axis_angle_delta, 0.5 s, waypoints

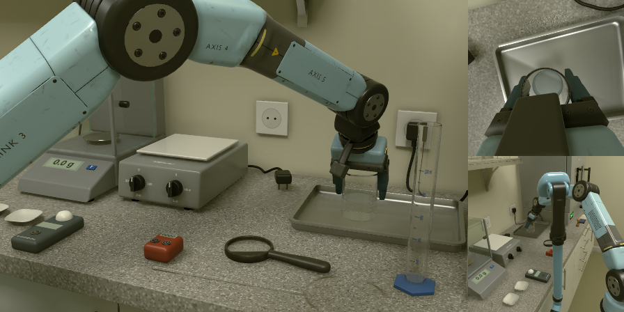R 641 747 59, 0 47 -88, 100 0 0, 74. Camera 805 -259 408, -38 88 -27, 92 40 -1

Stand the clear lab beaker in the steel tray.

position: 0.0 0.0 -0.2; rotation: -0.93 -0.25 0.28 0.1; gripper: 9.4
